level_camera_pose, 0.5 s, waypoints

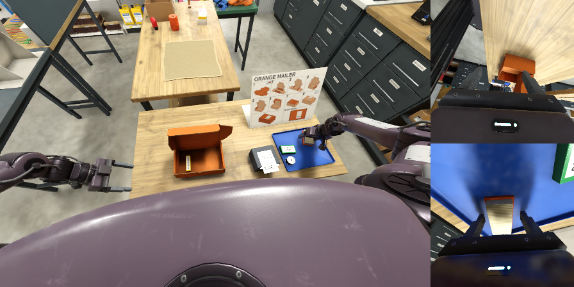R 549 744 416, 5 96 27, -98 0 18, 79. L -354 591 143, 67 74 7, -24 12 96, 90. Base. Head -9 63. Camera 764, 0 89 45, 100 0 0
R637686354505596527402500518079 L411648286567574507476512596090 B500500500 E500500

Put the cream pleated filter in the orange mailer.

R637686354505596527402500518039
